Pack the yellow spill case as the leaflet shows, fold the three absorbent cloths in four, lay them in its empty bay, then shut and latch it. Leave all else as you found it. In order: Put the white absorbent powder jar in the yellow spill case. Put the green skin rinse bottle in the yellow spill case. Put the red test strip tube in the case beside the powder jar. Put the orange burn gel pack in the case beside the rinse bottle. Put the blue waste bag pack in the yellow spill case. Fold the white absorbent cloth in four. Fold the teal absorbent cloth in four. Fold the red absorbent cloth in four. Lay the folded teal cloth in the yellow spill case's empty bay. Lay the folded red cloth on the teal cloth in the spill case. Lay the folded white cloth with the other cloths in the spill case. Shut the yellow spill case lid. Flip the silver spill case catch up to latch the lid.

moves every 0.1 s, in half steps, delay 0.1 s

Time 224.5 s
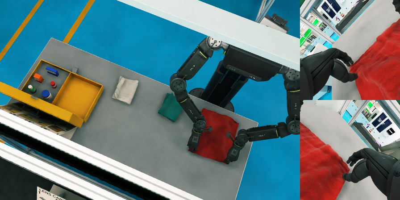C568 R608963355498600493475492403030t513518605i520561605m505561605r492534555l482533550e573878427 L661963338497600493540508591030t512482605i520440606m505439605r492466555l482466548e734879369

hold
Ll501500501
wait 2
Ll500501501
hold
R500500503
hold
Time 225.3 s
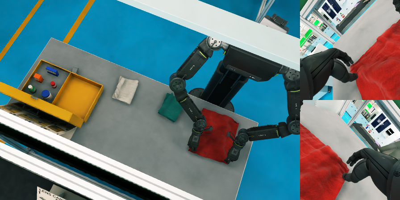C568 R608963355498600492475491403030t512518605i520560605m505561605r492534555l482533550e572878427 L661963338497600492540508591030t512482605i520440606m505439605r492466555l482467550e735879369

hold
R500510500 L499508498
R500522500 L498520494
R500530497 L497528493
R499532498 L495532494
R502528499 L497528497
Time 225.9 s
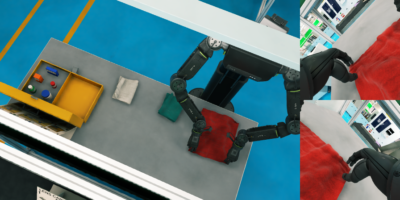C568 R608965355498600492475492404030t512518605i520560605m505561605r492534555l482533550e574879427 L661965337497600492540508591030t512482605i520440606m505439605r492466555l482467550e734880370

R501524502 L498524501
R501518502 L500518503
R500512503 L501512502
hold
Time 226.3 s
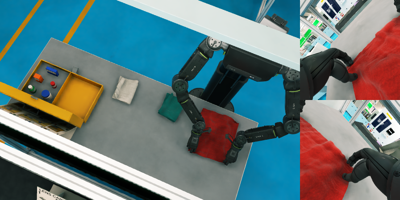C568 R608969354498600492475491403030t512518604i520560605m505561605r492534555l482533550e576881427 L660969336497600492540508591030t512482604i520440606m505439605r492466555l482467550e731882371

hold
R499508498 Lt501502501
Rt501498501
Rt501498501 Lt501503501
